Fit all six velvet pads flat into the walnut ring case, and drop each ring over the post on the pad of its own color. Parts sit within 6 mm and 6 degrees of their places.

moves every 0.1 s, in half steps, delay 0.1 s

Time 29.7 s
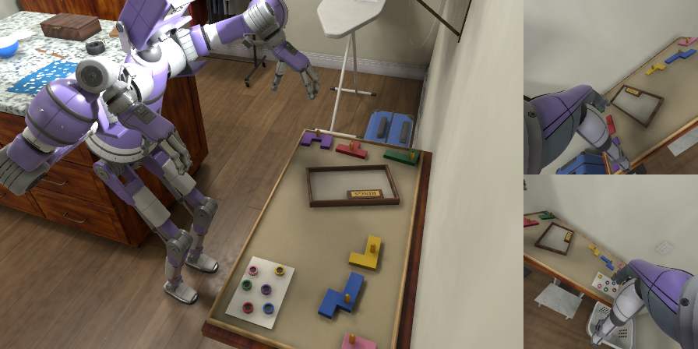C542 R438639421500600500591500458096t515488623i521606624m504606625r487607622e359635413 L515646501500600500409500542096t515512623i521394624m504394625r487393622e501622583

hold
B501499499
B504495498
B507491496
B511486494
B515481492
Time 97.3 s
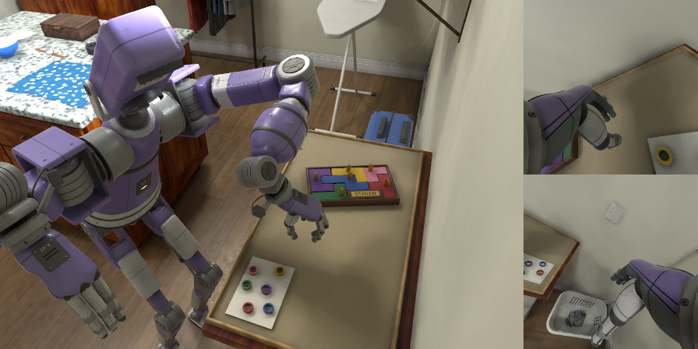C542 R425639333500600500580500441096t515488623i521606624m504606625r487607622e346636341 L511688394499600502402499519033t515477625i524429626m507429626r490459565e515622466

L434502396496558502500e484512439
L437504397497556499500e478510437
L439520403497554499500e479520439
L456538428497540499500e485530456
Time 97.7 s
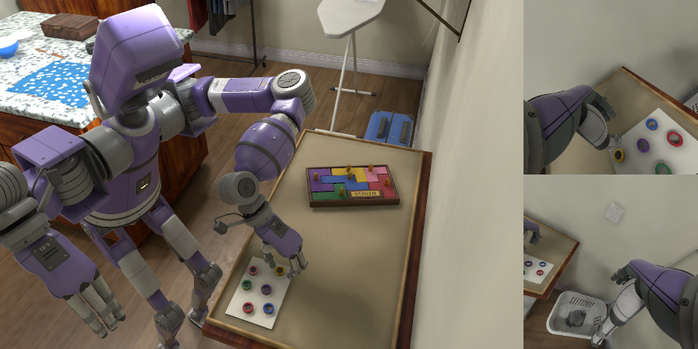C542 R425639333500600500580500441096t515488623i521606624m504606625r487607622e346635341 L498689375500600501416499555033t515477625i524429626m507429626r490459565e511625452

L475550459498524501500e490530469
L491548482498510501500
L499534494
L501520502
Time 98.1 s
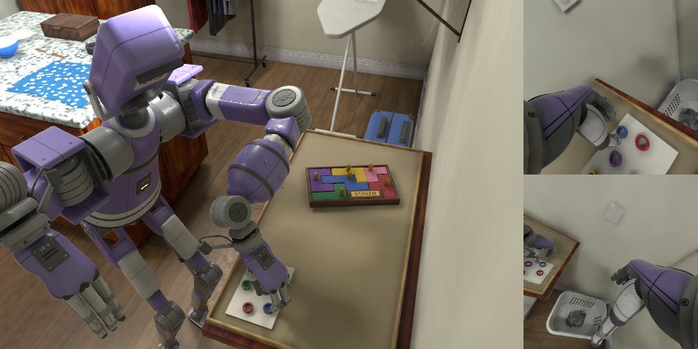C542 R425639333500600500580500441096t515488623i521606624m504606625r487607622e346635341 L493699366500600501426500567033t515477625i524429626m507429626r490459566e509631447

hold
hold
L502500499
hold
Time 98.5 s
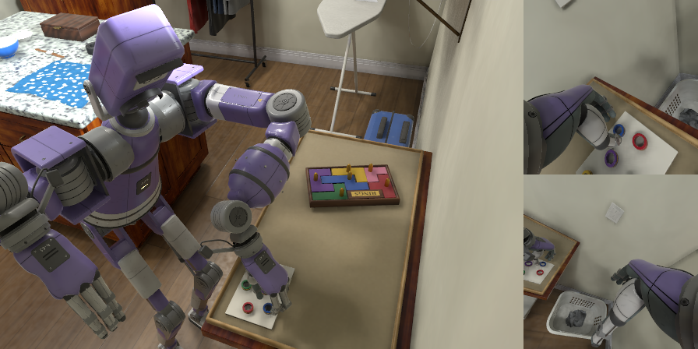C542 R425639333500600500580500441096t515488623i521606624m504606625r487607622e346635341 L493700366500600500426500567033t515477625i524429626m507429626r490459566e510631448

L500500500
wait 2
L500508500
L500518500
L500522500
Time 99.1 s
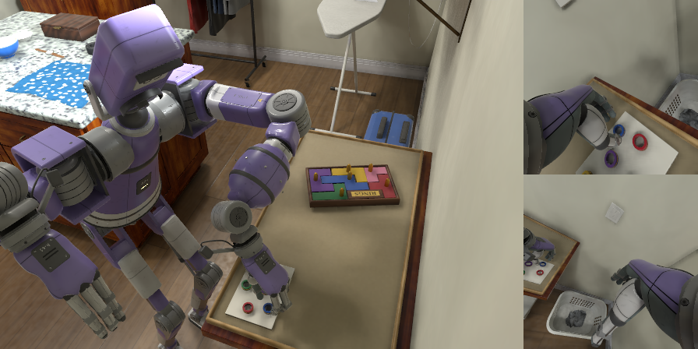C542 R425639333500600500580500441096t515488623i521606624m504606625r487607622e346635341 L493701366500600500426500567033t515477625i524429626m507429626r490459566e510632447

L500522500
L500518500
L500512500
L500504500
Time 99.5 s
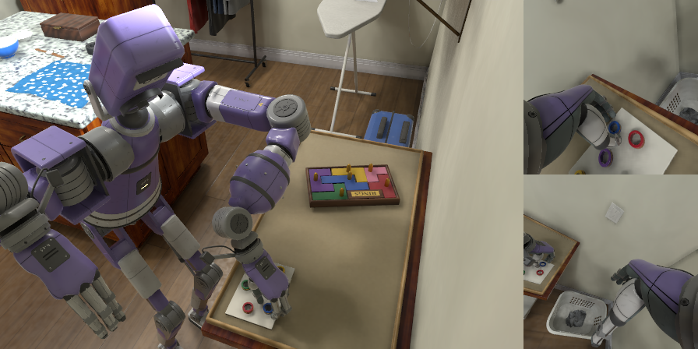C542 R425639333500600500580500441096t515488623i521606624m504606625r487607622e346635341 L493706366500600500426500567033t515477625i524429626m507429626r490459566e510635447

hold
hold
L500502500
Lt500501500
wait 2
Lt500495500i500505500m500506500
hold
Li500506500
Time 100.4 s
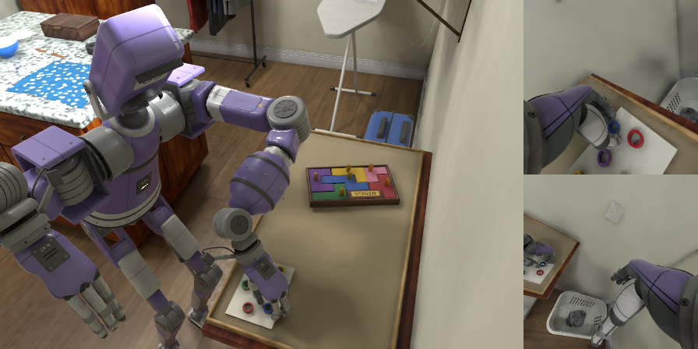C542 R425639333500600500580500441096t515488623i521606624m504606625r487607622e346635341 L493706366500600500426500567027t515475625i524432626m507433626r490459566e510635447

Lt500495500i500506500m500506500
Lt500495500i500506500m500506500
Lt500494500i500506500m500506500
Lt500499499i500506499m500500499
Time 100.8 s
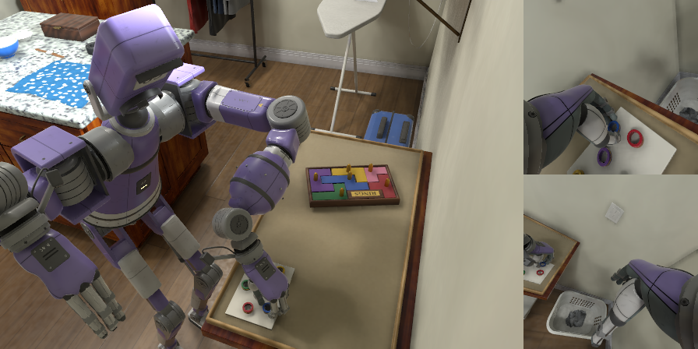C542 R425639333500600500580500441096t515488623i521606624m504606625r487607622e346635341 L493706366500600500426500567020t515473625i524438626m507438626r490459566e510635447

Lt500494498i500502499m500503498
Lt501489497i499503499m499504498r500500498
Lt501487497m499505498r500500497
Li499504498
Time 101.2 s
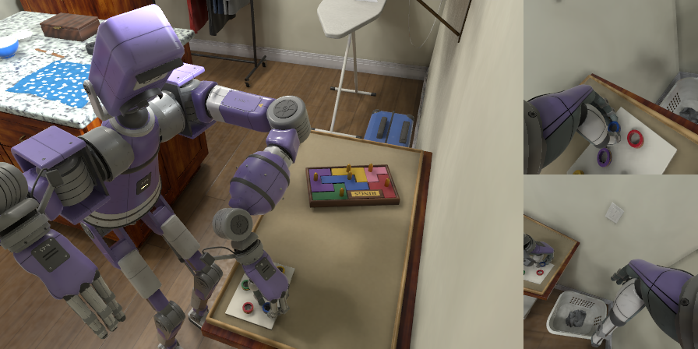C542 R425639333500600500580500441096t515488623i521606624m504606625r487607622e346635341 L493706366500600500426500567019t515473624i524439626m506439625r490459565e510635447

Lm500505498r500500497
Lr500500497
hold
Li499505499r500499497
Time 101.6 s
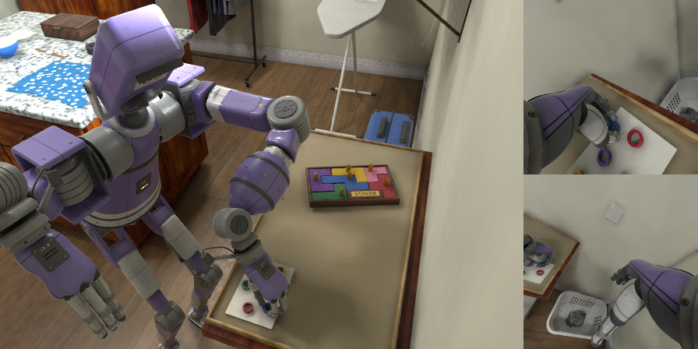C542 R425639333500600500580500441096t515488623i521606624m504606625r487607622e346635341 L493706366500600500426500567018t515472624i524439625m506439625r490459561e510635447

L500494500
L500478500
L504454505t500489498r500499498e503468512
L509434514e507454523
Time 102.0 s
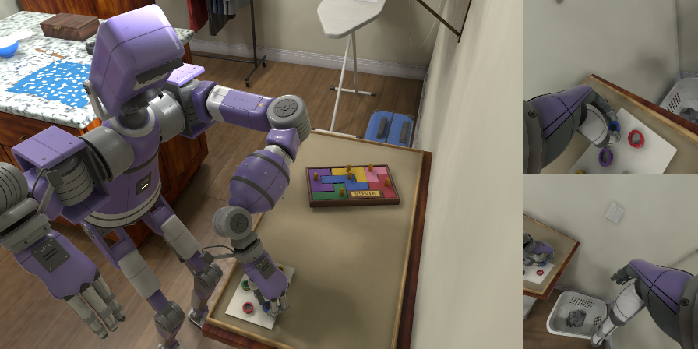C542 R425639333500600500580500441096t515488623i521606624m504606625r487607622e346635341 L493703367500600500426500567018t515472624i524439625m506439625r490458558e510632448

L523432538e518454547
L543446570r500499499e531468583
L559472594e536484607
L564490605e531490618
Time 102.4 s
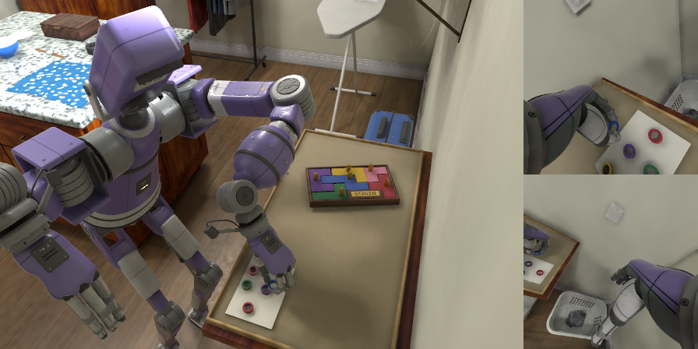C542 R425639333500600500580500441096t515488623i521606624m504606625r487607622e345635341 L500690378500600500426500567018t515472625i524439625m506439625r490457556e516624464

L563500607e524498626
L565500606e514508629
L567500605e502510628
L564500605e491514629
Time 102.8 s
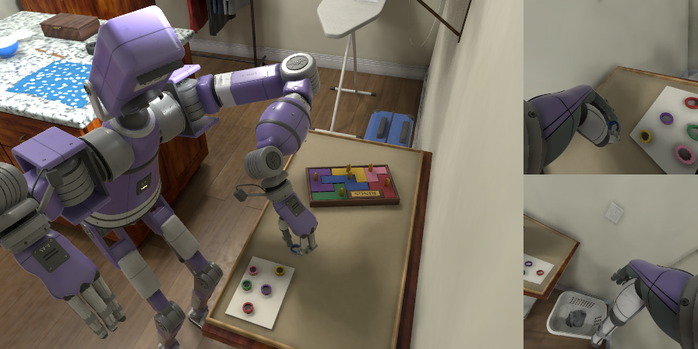C542 R425639333500600500580500441096t515488623i521606624m504606625r487607622e346635341 L514690401500600500426500567018t515472625i524439625m506439625r490457556e519626492

L566500608e480516632
L566500608e469522624
L565500606e460526615
L565500606e453530605
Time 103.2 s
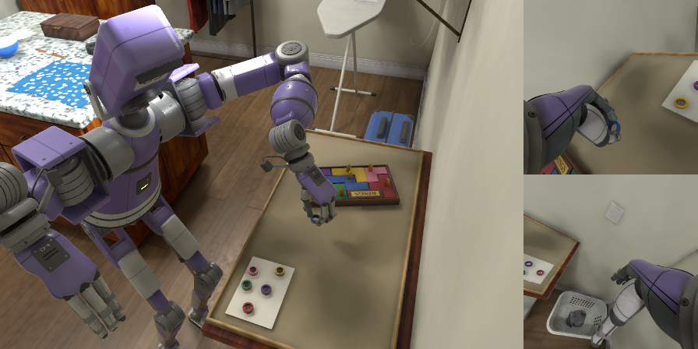C542 R425639333500600500580500441096t515488623i521606624m504606625r487607622e346635341 L529689425500600500426500567018t515472625i524439625m506439625r490457556e512630520

L564502605e448532594
L568500607e446530582
L568500607
L566500608
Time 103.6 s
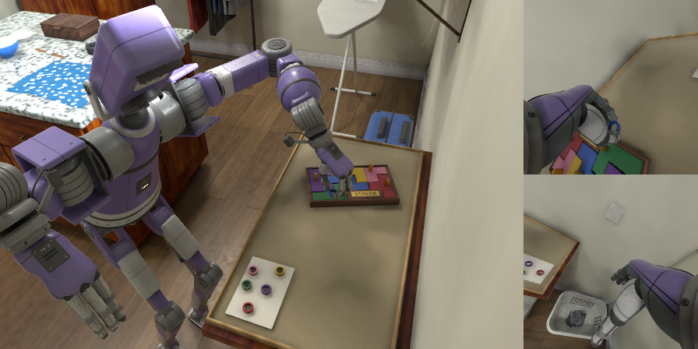C542 R425639333500600500580500441096t515488623i521606624m504606625r487607622e346635341 L543689448500600500426500567018t515472625i524439625m506439625r490457556e500637538

L558504596
L550506580
L534512557
L519518531
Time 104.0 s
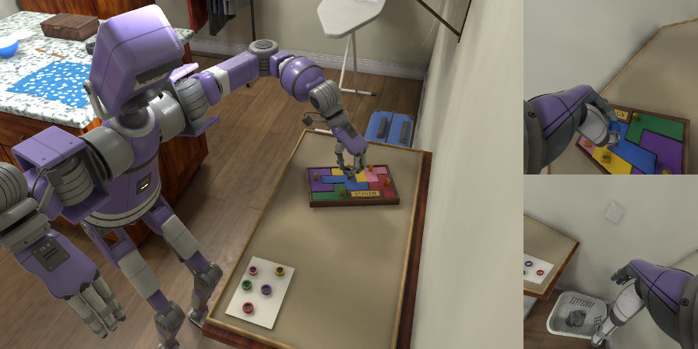C542 R425639333500600500580500441096t515488623i521606624m504606625r487607622e346635341 L555691467500600500426500567018t515472625i524439625m506439625r490457556e493641545

L508516512
hold
hold
L500500500
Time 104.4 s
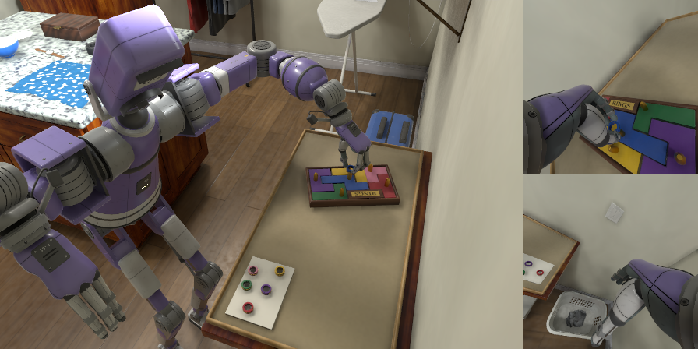C542 R425639333500600500580500441096t515488623i521606624m504606625r487607622e346635341 L556693470500600500426500567018t515472625i524439625m506439625r490457556e493641546

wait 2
L500504500
L501512502t499489497m500504499
L499520503
L498526501
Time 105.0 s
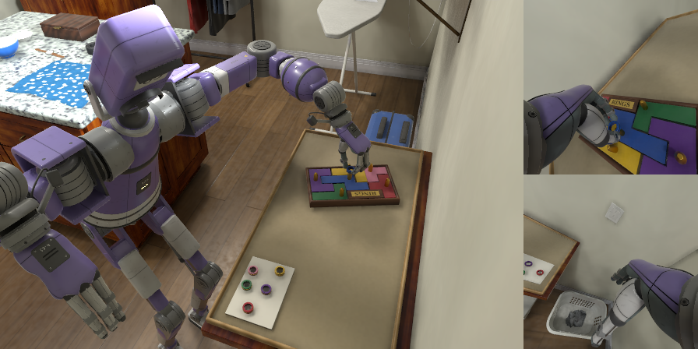C542 R425639333500600500580500441096t515488623i521606624m504606625r487607622e346635341 L557695471500600500426500567018t514471625i524439625m506438626r490457556e493641546

L499528498
L500526500
L500520500
L500510500
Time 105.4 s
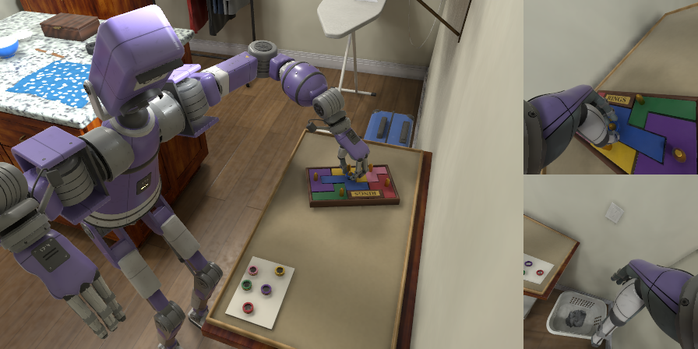C542 R425639333500600500580500441096t515488623i521606624m504606625r487607622e346635341 L556701470500600500426500567018t514471625i524439625m506438626r490457556e493642545

hold
Lt502490497m500506498
hold
hold
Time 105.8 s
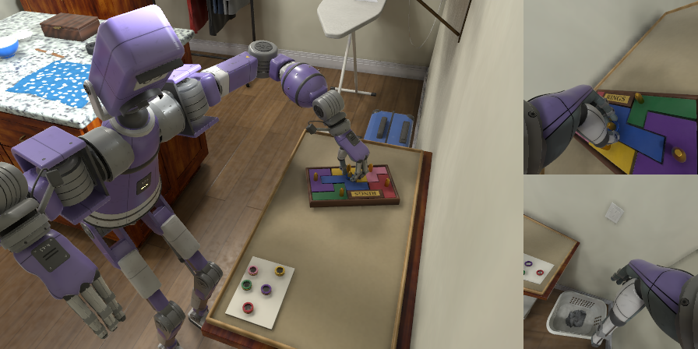C542 R425639333500600500580500441096t515488623i521606624m504606625r487607622e346635341 L556701470500600500426500567018t514471624i524439625m506438626r490457556e493642545

L500502500t500495499i500503499m500503499
Lt499500500i500501500m500499500
Lt499501500i500499500
Lt499501500i500498500m500498500
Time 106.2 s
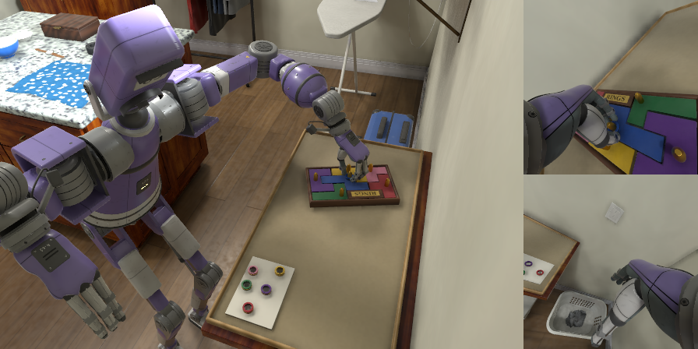C542 R425639333500600500580500441096t515488623i521606624m504606625r487607622e346635341 L556701470500600500426500567021t514473625i524438626m507437626r490457556e493642545

Lt500502500i500497500m500498500
L500498500t500502500i500497500m500497500
L500486500t500506500i500493500m500492500r500502504
L499468498t501503500m500494499r500501505
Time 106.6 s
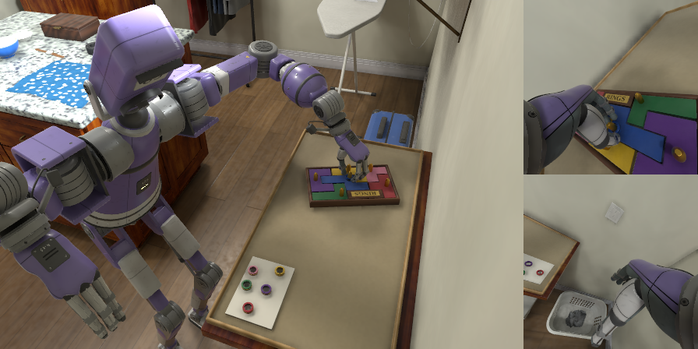C542 R425639333500600500580500441096t515488623i521606624m504606625r487607622e346635341 L556700470500600500426500567027t514476625i524434626m507433626r490457557e493642545

L493448490500502500500r500501505
L484440477500504500500r500501505
L462456445500506500500r500501504
L441476415500510500500r500501504
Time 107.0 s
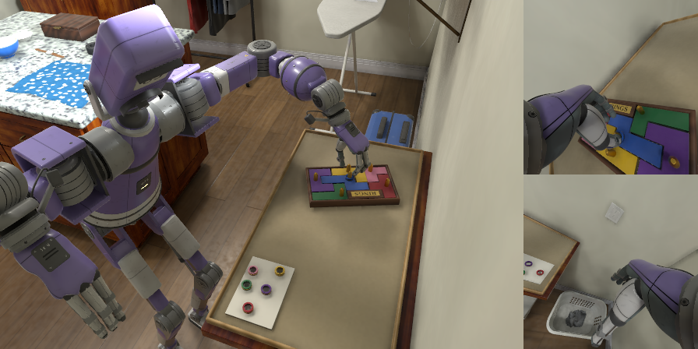C542 R425639334500600500580500441096t515488623i521606624m504606625r487607622e346635341 L552690464500600500428500569033t515478625i524430626m507429625r490459564e494640544

L431492400500512500500
Re500502500 L430500401501512502500e542474453
L431500403500514500500e545468445
L432498402498514501500e546468435
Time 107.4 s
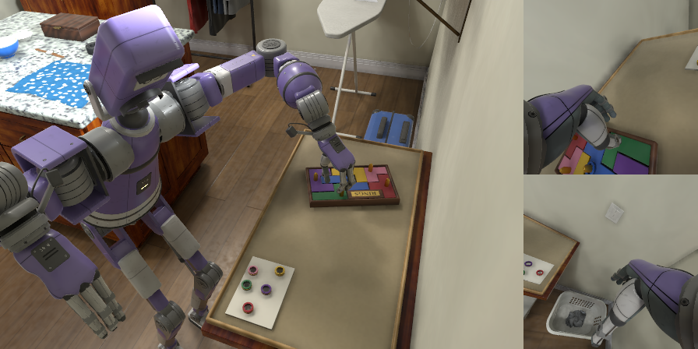C542 R425639333500600500580500441096t515488623i521606624m504606625r487607622e346635341 L537688443501600501435500576033t515478625i524430626m507429625r490460566e504635534

L431502404498512501500e546470425
L431502403500512500500
L432500402500512500500
L431500398498514501500
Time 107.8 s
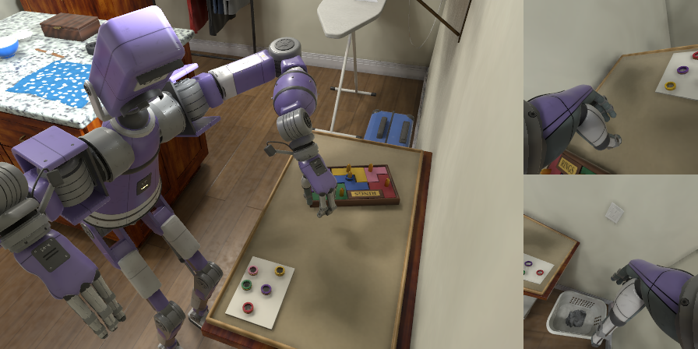C542 R425639333500600500580500441096t515488623i521606624m504606625r487607622e346636341 L522688421500600501442500581033t515478625i524430626m507429625r490460566e514629516

L430500401498512501500e529476390
L430500401498512501500e522476389
L432498402500512500500e513484385
L431502403500514500500e504488385
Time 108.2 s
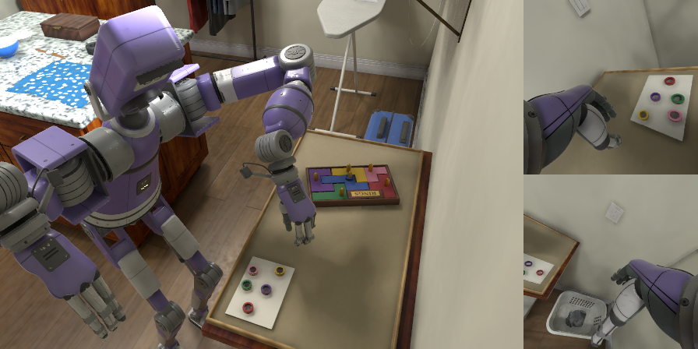C542 R425639333500600500580500441096t515488623i521606624m504606625r487607622e346636341 L507688399500600500450500586033t515478625i524430626m507429625r490460566e518624491

L431508404500514500500
L436516409498512501500
L455536435498508501500
L472554460
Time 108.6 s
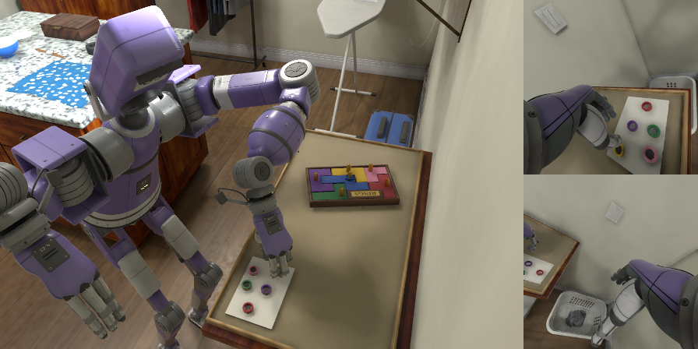C542 R425639333500600500580500441096t515488623i521606624m504606625r487607622e346636341 L494693381500600501457499590033t515478625i524430626m507429625r490460566e517626469

L488548484e499528476
L496532497e501516493
L501516502e500504500
Re496496502
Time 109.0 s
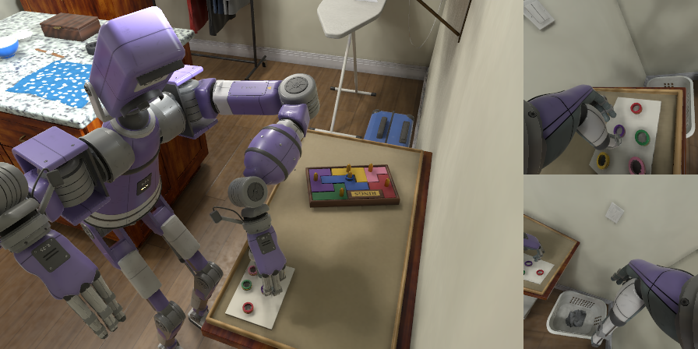C542 R425638333500600500580500441096t515488623i521606624m504606625r487607622e346635341 L492700379500600500458500591033t515478625i524430626m507429625r490460566e517631465

hold
L500502500500502500500
hold
L500500500500500500500
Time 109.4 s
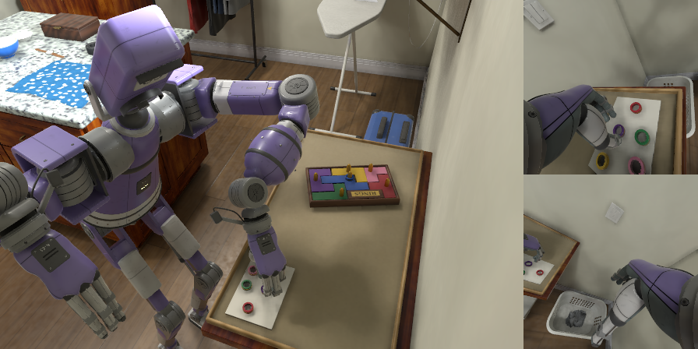C542 R425639333500600500580500441096t515488623i521606624m504606625r487607622e346635341 L492700379500600500458500591033t515478625i524430626m507429625r490460566e517631465

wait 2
L500508500
L501516502
L501522502
L500522500
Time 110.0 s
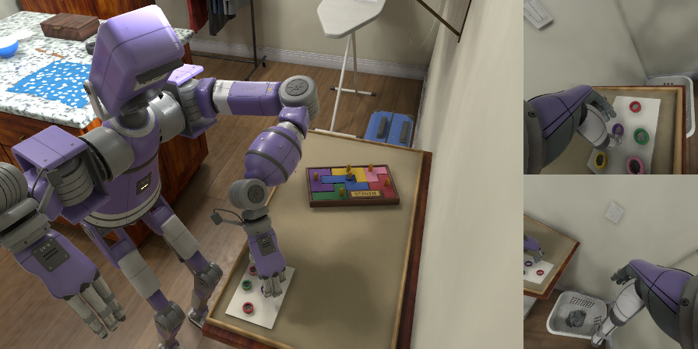C542 R425639333500600500580500441096t515488623i521606624m504606625r487607622e346635341 L492703379500600500458500591033t515478625i524430626m507429625r490460566e517633465

L500518500
L500512500
hold
L500502500
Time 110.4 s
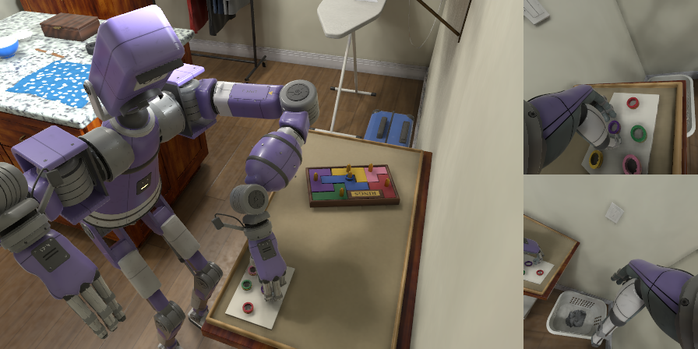C542 R425639333500600500580500441096t515488623i521606624m504606625r487607622e346635341 L492706379500600500458500591033t515478625i524430626m507429625r490460566e517635465

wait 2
Lt500494500i500506500m500505500
hold
Li500506500m500505500
Lt500494500i500506500m500505500
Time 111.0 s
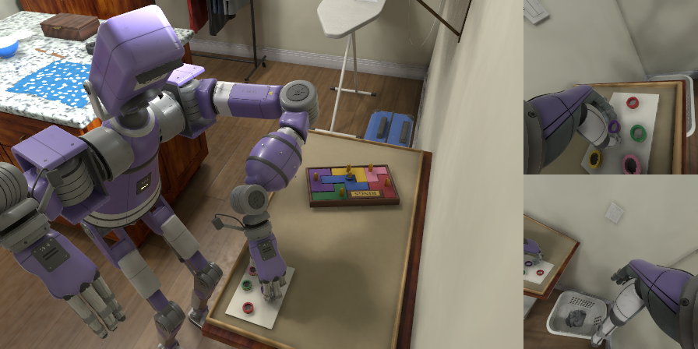C542 R425639333500600500580500441096t515488623i521606624m504606625r487607622e346635341 L492706379500600500458500591024t515474625i524435626m507434625r490460566e517635465

Lt500494500i500506500m500505500
Li500506500m500505500
Lt500498499i499501499m500505500
Lt501493498i499503499m500501499
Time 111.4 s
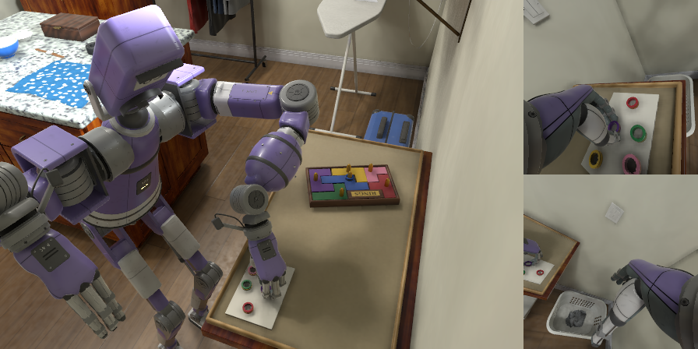C542 R425639333500600500580500441096t515488623i521606624m504606625r487607622e346635341 L492706379500600500458500591019t514473625i525439626m507438626r490460566e517635465

Lt501488497i499505498m499503498r500500497
Lt501486496i499506498
Lt501487497r500500497
Lr500500497
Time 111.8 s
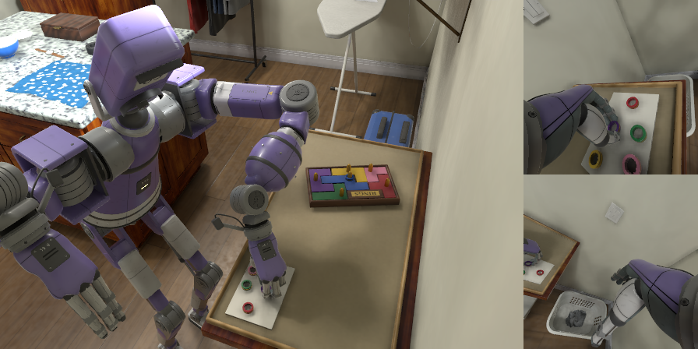C542 R425639333500600500580500441096t515488623i521606624m504606625r487607622e346635341 L492706379500600500458500591018t514471625i524439626m506438625r490459563e517635465

Lm500504498
Li499507498r500500497
hold
L500494500r500499497
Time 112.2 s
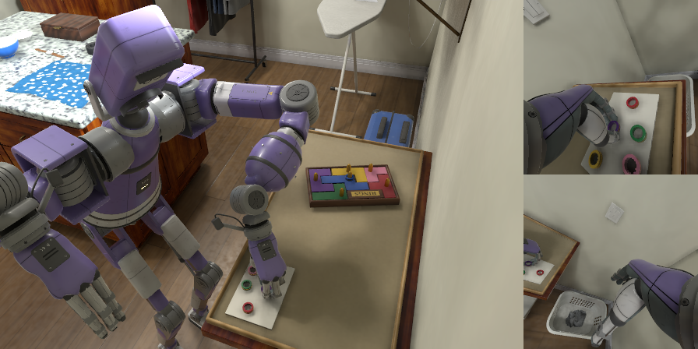C542 R425639333500600500580500441096t515488623i521606624m504606625r487607622e346635341 L492706379500600500458500591018t514471625i524439626m506438625r490459560e517635465

L500480500e498478501
L502458504
L505436511t502489497r500499498
L515434535
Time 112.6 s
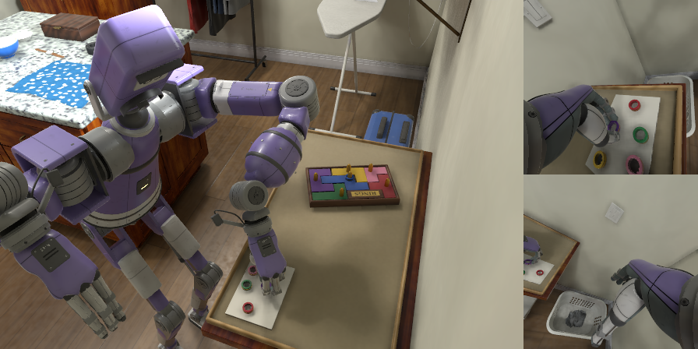C542 R425639333500600500580500441096t515488623i521606624m504606625r487607622e346635341 L492700379500600500458500591018t514471625i524439626m506438625r490458558e517629467

L528446567
L539468590e509482605
L546484604e502490623
Re502502499 L545496607
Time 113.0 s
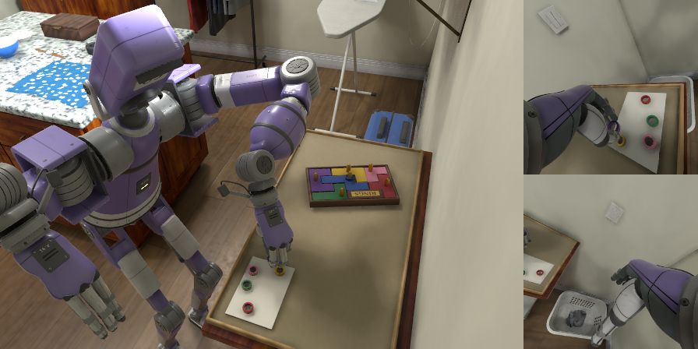C542 R425639333500600500580500441096t515488623i521606624m504606625r487607622e346636341 L499689395500600499458501591018t514471624i524439626m506438625r490458556e519624489

L544500610
L545498607
L546504609
L548500608
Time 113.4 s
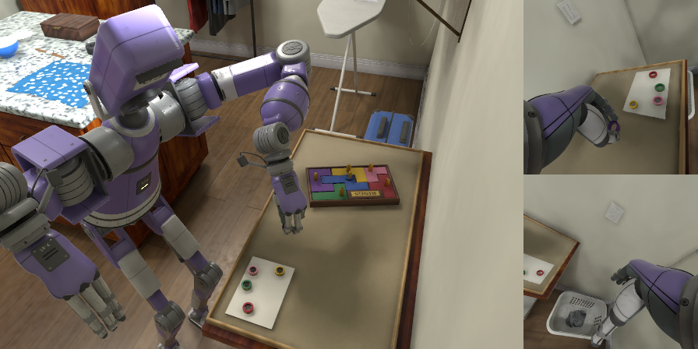C542 R425639333500600500580500441096t515488623i521606624m504606625r487607622e346635341 L509689418500600499458501591018t514471624i524439626m506438625r490458556e513629517

L545500607
L545500607
L545500607
L546500609
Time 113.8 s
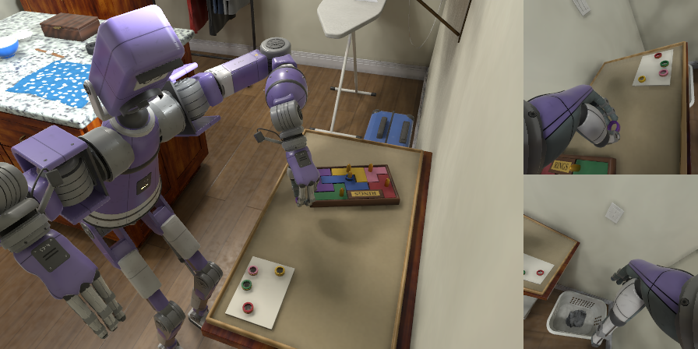C542 R425639333500600500580500441096t515488623i521606624m504606625r487607622e346635341 L519689442500600499458501591018t514471624i524439626m506438625r490458556e498639541

L548502608
L543504597e434538547
L535508581e450534531
L523512558e467524518
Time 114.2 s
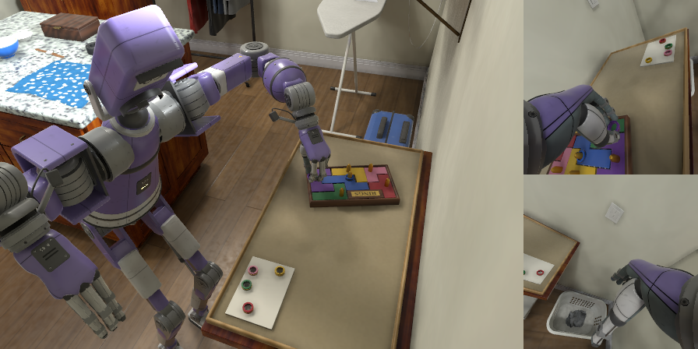C542 R425639333500600500580500441096t515488623i521606624m504606625r487607622e346636341 L528690464500600499458501591018t514471624i524439626m506438625r490458556e483647552

L513516531
L506516513
hold
hold
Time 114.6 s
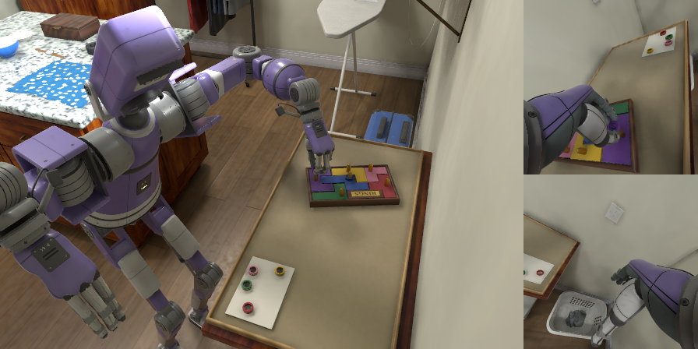C542 R425639333500600500580500441096t515488623i521606624m504606625r487607622e346636341 L531693470500600500458500591018t514471624i524439626m506438625r490458556e481648554

hold
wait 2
L500506500
L500512500
L501520502
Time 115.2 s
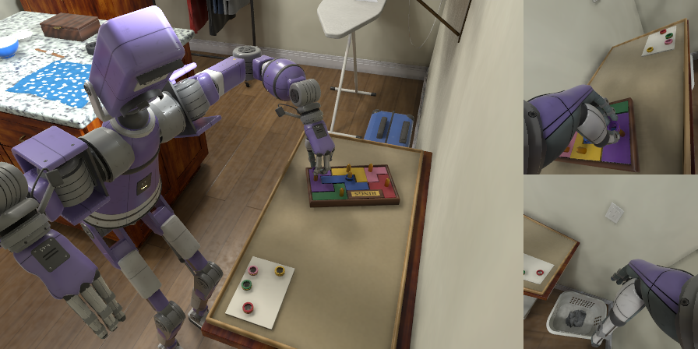C542 R425639333500600500580500441096t515488623i521606624m504606625r487607622e346636341 L531694470500600500458500591018t514471624i524439626m506438625r490458556e481648554

L500526500
L500528500
L500526500
L500518500
